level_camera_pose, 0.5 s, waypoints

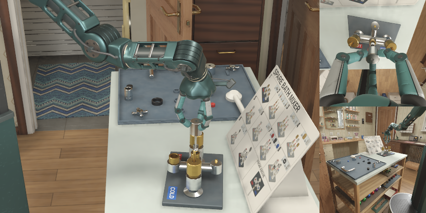R 98 752 1271, 0 100 0, -47 0 -88, 29, tips 0 -22 152, 19 11 152, -21 12 152. Base. Camera 956, 0 48 88, 100 1 0
R525688568500600500453500412029t500500500i500500500m500500500 B500500500

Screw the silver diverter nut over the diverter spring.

R525697568499600501453500412014t500509496i488493494m511494495
